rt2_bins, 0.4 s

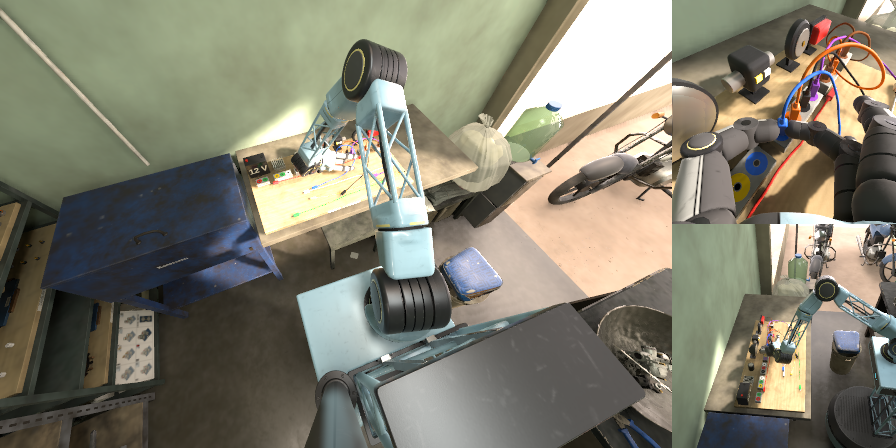R 831 -116 55, 51 -70 -50, -79 -61 4, 5, tips 0 -17 156, 30 94 176, 0 11 160, -30 94 177. Camera 4 181 849, 49 -17 -86, -33 -94 0

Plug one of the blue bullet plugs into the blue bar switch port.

0 128 128 129 128 128 128 247 128 113 136 128 147 116 128 157 144 128 147 116
